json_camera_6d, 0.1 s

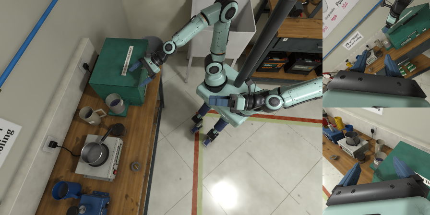R -129 -162 855, -77 57 28, -55 -82 14, 94. L 221 -32 700, -95 -8 30, 30 -25 92, 50. Camera 993, -6 -43 -90
{"right": {"position": [-0.129, -0.162, 0.855], "rotation": [-0.314, 0.045, -0.948, -0.553, -0.821, 0.144], "gripper": 0.094}, "left": {"position": [0.221, -0.032, 0.700], "rotation": [-0.005, -0.965, -0.263, 0.304, -0.252, 0.919], "gripper": 0.050}}

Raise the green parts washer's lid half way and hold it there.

{"right": {"position": [-0.147, -0.089, 0.853], "rotation": [-0.321, -0.013, -0.947, -0.507, -0.842, 0.183], "gripper": 0.094}, "left": {"position": [0.188, -0.048, 0.716], "rotation": [0.073, -0.986, -0.150, 0.370, -0.113, 0.922], "gripper": 0.050}}
